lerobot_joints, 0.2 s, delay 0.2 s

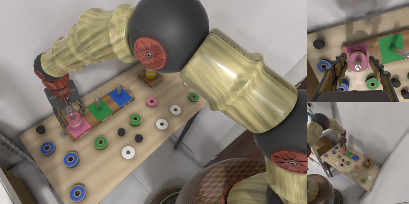R joints -39 37 27 71 0 45 27, 562 427 81, -1 0 -100, 19 -98 0, 61. Torso joints 255. Base. Camera 113 351 793, 48 -30 -82, -37 -92 12
{"j1.pos": -38.6, "j2.pos": 37.0, "j3.pos": 27.3, "j4.pos": 70.5, "j5.pos": 0.4, "j6.pos": 45.2, "j7.pos": 27.3, "grip.pos": 46, "t1.pos": 255.3, "forward.pos": 0.0, "left.pos": 0.0, "turn_left.pos": 0.0}

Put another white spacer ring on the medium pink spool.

{"j1.pos": -38.7, "j2.pos": 35.7, "j3.pos": 27.6, "j4.pos": 71.7, "j5.pos": 0.5, "j6.pos": 44.9, "j7.pos": 27.5, "grip.pos": 52, "t1.pos": 255.3, "forward.pos": 0.2, "left.pos": 0.0, "turn_left.pos": 0.0}
